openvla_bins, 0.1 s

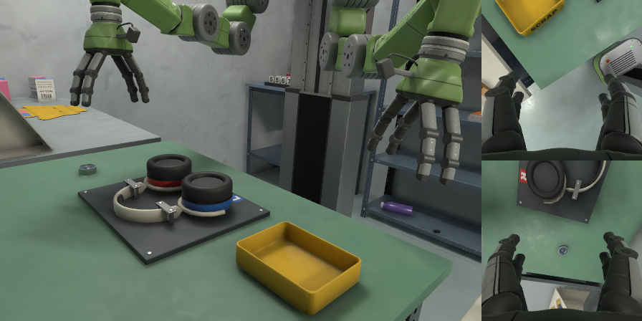R -271 -132 742, -1 97 22, -54 18 -82, 126, tips 18 -74 147, 18 74 147, -18 74 147, -18 -74 147. L 257 -4 547, -20 94 27, -10 -29 95, 126, tips 18 74 147, 18 -74 147, -18 -74 147, -18 74 147. Base. Camera 1152, 3 -95 -32

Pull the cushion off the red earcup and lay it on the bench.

128 128 128 128 128 128 255 128 128 128 128 128 128 128 128 128 128 128 128 128 128 128 128 128 128 255 128 128 128 128 128 128 128 128 128 128 128 128 133 146 128
